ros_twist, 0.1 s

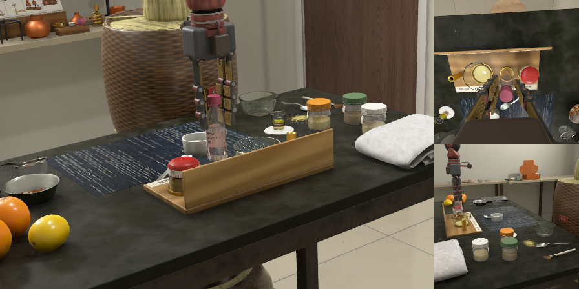R 635 -394 146, 0 1 -100, -16 -99 -1, 39. Camera 1656 -1292 540, -71 63 -32, 68 73 -6

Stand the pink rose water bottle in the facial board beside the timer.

twist: {linear: {x: -0.004, y: -0.001, z: -0.052}, angular: {x: 0.00, y: 0.00, z: 0.00}}
gripper: {position: 0.035}
